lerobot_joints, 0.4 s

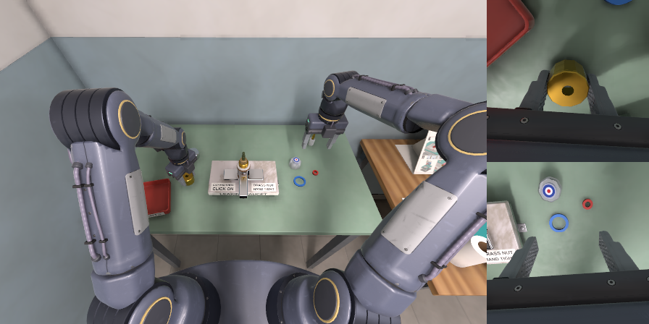R joints 12 31 19 82 -31 73 15, 522 -256 182, 0 0 -100, 0 -100 0, 76. L joints -17 44 -27 98 -3 40 60, 487 220 25, 0 0 -100, 87 -50 0, 45. Torso joints 506. Base. Head 0 52. Camera 49 0 693, 61 0 -79, 0 -100 0
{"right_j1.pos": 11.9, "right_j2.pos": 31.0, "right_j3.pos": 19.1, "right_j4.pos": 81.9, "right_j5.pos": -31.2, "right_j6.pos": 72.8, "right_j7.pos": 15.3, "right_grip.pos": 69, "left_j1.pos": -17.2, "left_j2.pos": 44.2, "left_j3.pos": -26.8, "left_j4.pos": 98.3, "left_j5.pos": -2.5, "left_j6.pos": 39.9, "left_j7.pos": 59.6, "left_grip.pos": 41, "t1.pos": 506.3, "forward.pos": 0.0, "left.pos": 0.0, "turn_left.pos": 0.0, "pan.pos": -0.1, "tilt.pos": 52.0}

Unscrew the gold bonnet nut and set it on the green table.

{"right_j1.pos": 11.9, "right_j2.pos": 31.0, "right_j3.pos": 19.1, "right_j4.pos": 81.9, "right_j5.pos": -31.2, "right_j6.pos": 72.8, "right_j7.pos": 15.3, "right_grip.pos": 69, "left_j1.pos": -16.9, "left_j2.pos": 44.8, "left_j3.pos": -26.6, "left_j4.pos": 98.3, "left_j5.pos": -2.4, "left_j6.pos": 39.2, "left_j7.pos": 59.4, "left_grip.pos": 32, "t1.pos": 506.4, "forward.pos": 0.0, "left.pos": 0.0, "turn_left.pos": 0.0, "pan.pos": -0.2, "tilt.pos": 51.9}
